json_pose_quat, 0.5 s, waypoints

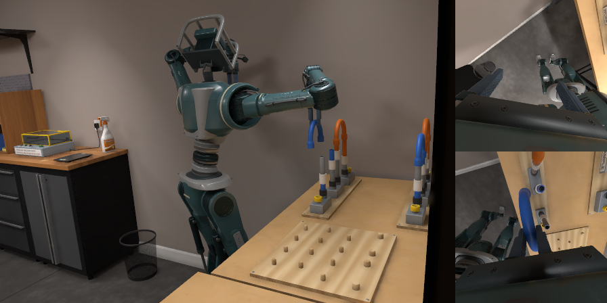R 381 -257 342, 0 -1 -100, 49 -87 1, 20. L 302 270 504, 0 -1 -100, -27 -96 1, 110. Base. Camera -710 -1466 585, 47 86 -21, 87 -49 -8
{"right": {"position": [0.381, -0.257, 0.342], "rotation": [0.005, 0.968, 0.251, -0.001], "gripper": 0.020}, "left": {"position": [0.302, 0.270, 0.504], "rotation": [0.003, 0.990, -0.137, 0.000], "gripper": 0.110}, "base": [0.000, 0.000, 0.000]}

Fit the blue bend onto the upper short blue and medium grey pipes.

{"right": {"position": [0.383, -0.252, 0.334], "rotation": [0.003, 0.968, 0.251, -0.002], "gripper": 0.000}, "left": {"position": [0.302, 0.269, 0.504]}}
